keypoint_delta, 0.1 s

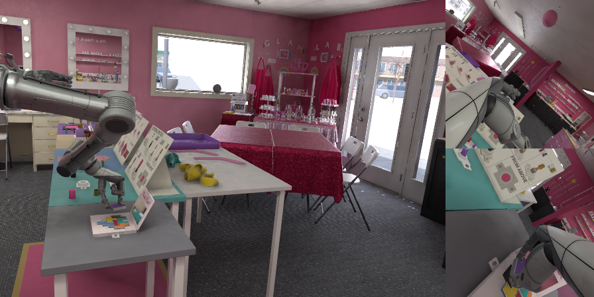R -375 512 1283, 24 94 -22, 73 -3 68, 21, tips 14 21 134, 17 68 136, 7 49 70, -11 46 62. L -701 81 1541, 87 17 -47, -49 9 -87, 104, tips 9 10 133, 25 -112 135, 7 -113 135, -11 -113 131. Base. Camera 1371, 2 21 98, 100 -7 0

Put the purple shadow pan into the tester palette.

R516506505491499499478500467t501509499i501491497m500500500r500500500 L500500500501500499501499499 B500500500
